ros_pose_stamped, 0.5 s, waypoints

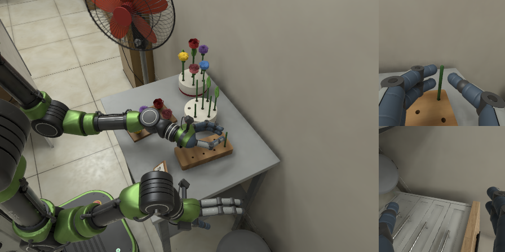R 446 -422 891, 76 -42 -49, 43 -24 87, 126, tips 0 -75 146, 12 74 147, -12 74 147. L 619 -192 883, 90 -42 -12, -42 -91 2, 16, tips 0 17 146, 12 -16 147, -12 -16 146. Base. Camera 213 -594 1606, 36 52 -77, 83 -55 2
right_pose: {position: {x: 0.4465, y: -0.4223, z: 0.8915}, orientation: {x: 0.744, y: 0.439, z: 0.257, w: 0.433}}
right_gripper: {position: 0.1261}
right_thumb: {thumb_x: 0.0000, thumb_y: -0.0749, thumb_z: 0.1456}
right_index: {index_x: 0.0115, index_y: 0.0737, index_z: 0.1467}
right_middle: {middle_x: -0.0115, middle_y: 0.0737, middle_z: 0.1467}
left_pose: {position: {x: 0.6193, y: -0.1922, z: 0.8830}, orientation: {x: 0.731, y: -0.156, z: 0.647, w: 0.152}}
left_gripper: {position: 0.0159}
left_thumb: {thumb_x: 0.0000, thumb_y: 0.0174, thumb_z: 0.1460}
left_index: {index_x: 0.0115, index_y: -0.0155, index_z: 0.1466}
left_middle: {middle_x: -0.0115, middle_y: -0.0156, middle_z: 0.1464}
base: {forward: 0.0000, left: 0.0000, turn_left: 0.000}

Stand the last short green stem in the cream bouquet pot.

right_pose: {position: {x: 0.4467, y: -0.4224, z: 0.8914}, orientation: {x: 0.744, y: 0.439, z: 0.257, w: 0.433}}
right_index: {index_x: 0.0115, index_y: 0.0736, index_z: 0.1468}
right_middle: {middle_x: -0.0115, middle_y: 0.0736, middle_z: 0.1468}
left_pose: {position: {x: 0.6365, y: -0.1994, z: 0.8736}, orientation: {x: 0.728, y: -0.155, z: 0.650, w: 0.152}}
left_gripper: {position: 0.0163}
left_thumb: {thumb_x: 0.0000, thumb_y: 0.0166, thumb_z: 0.1460}
left_index: {index_x: 0.0115, index_y: -0.0156, index_z: 0.1465}
left_middle: {middle_x: -0.0115, middle_y: -0.0155, middle_z: 0.1465}
base: {forward: 0.0001, left: 0.0000, turn_left: 0.000}
